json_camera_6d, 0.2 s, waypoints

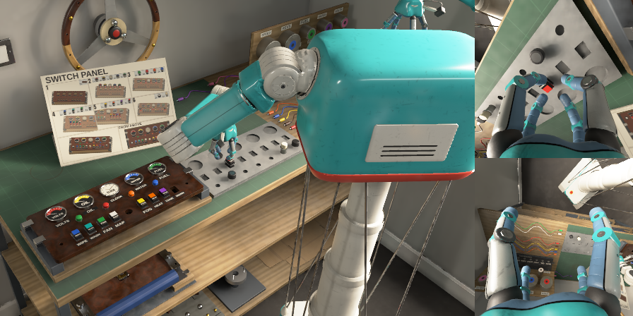R 498 -366 1544, -6 79 62, -99 1 -11, 126, tips 0 -73 123, 72 0 123, 0 72 123, -72 0 123. L -45 -16 1673, -2 77 64, -76 40 -51, 35, tips 0 24 123, 24 0 123, 0 -24 123, -24 0 123. Base. Camera 1111, 6 -78 -62
{"right": {"position": [0.498, -0.366, 1.544], "rotation": [0.094, 0.619, -0.780, -0.994, 0.013, -0.109], "gripper": 0.126, "thumb": [0.000, -0.073, 0.123], "index": [0.072, 0.000, 0.123], "middle": [0.000, 0.072, 0.123], "ring": [-0.072, 0.000, 0.123]}, "left": {"position": [-0.045, -0.016, 1.673], "rotation": [0.646, 0.497, -0.579, -0.763, 0.399, -0.509], "gripper": 0.035, "thumb": [0.000, 0.024, 0.123], "index": [0.024, 0.000, 0.123], "middle": [0.000, -0.024, 0.123], "ring": [-0.024, 0.000, 0.123]}, "base": [0.000, 0.000, 0.000]}

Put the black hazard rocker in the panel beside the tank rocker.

{"right": {"position": [0.498, -0.366, 1.544], "rotation": [0.094, 0.619, -0.780, -0.994, 0.013, -0.110], "gripper": 0.126, "thumb": [0.000, -0.073, 0.123], "index": [0.072, 0.000, 0.123], "middle": [0.000, 0.072, 0.123], "ring": [-0.072, 0.000, 0.123]}, "left": {"position": [-0.024, -0.018, 1.702], "rotation": [0.648, 0.498, -0.576, -0.761, 0.390, -0.519], "gripper": 0.035, "thumb": [0.000, 0.024, 0.124], "index": [0.024, 0.000, 0.123], "middle": [0.000, -0.024, 0.123], "ring": [-0.024, 0.000, 0.123]}, "base": [0.000, 0.000, 0.001]}
